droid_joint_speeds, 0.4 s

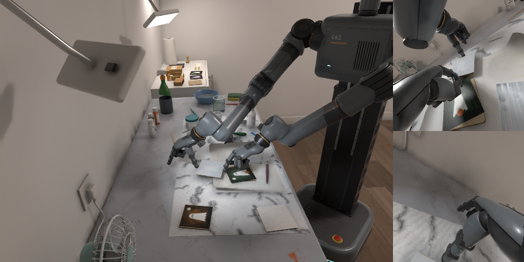R joints 39 22 -25 48 -5 -71 86, 699 -381 32, 3 -5 -100, 47 -88 6, 70, tips 17 -12 122, 29 104 124, 6 44 75, -13 40 66. L joints 79 7 -117 68 19 -36 109, 568 -190 17, 14 -8 -99, -87 47 -16, 0, tips 35 -78 94, 29 -104 123, 6 -40 65, -13 -38 59. Torso joints 668. Camera 1271 337 661, -60 -65 -47, -71 70 -6

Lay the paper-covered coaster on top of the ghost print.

[-0.07, 0.00, 0.00, 0.15, -0.03, -0.05, -0.02, 0.17, 0.000, 0.000, 0.000, 0.000, 0.000, 0.000, 0.000, 0.000, 0.000, 0.000, 0.000, 0.000, 0.01, 0.07, 0.02, 0.16, -0.03, -0.12, 0.05, 1.00, 0.000, 0.000, 0.000, 0.000, -0.009, -0.005, 0.000, 0.000, 0.000, 0.000, 0.000, 0.000, 0.000]
